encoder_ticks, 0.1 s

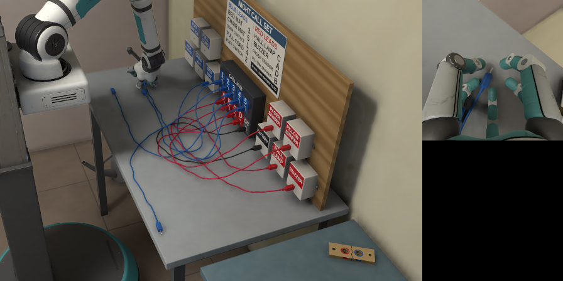R joints -27 60 106 -72 -39 126, 483 386 37, 5 70 -71, 93 -29 -22, 50, tips 0 -33 146, 31 -10 147, 20 26 146, -20 27 146, -32 -10 147. Torso joints 791. Base. Camera -97 -1507 1201, 34 72 -60, 92 -40 5
1740,2730,3259,1225,1604,3487,50,0,-33,146,31,-10,147,20,26,146,-20,27,146,-32,-10,147,791,0,0,2048

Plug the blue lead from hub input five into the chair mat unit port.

1741,2743,3252,1232,1602,3477,44,0,-29,146,26,-8,147,17,22,147,-17,24,146,-27,-9,147,791,0,0,2048
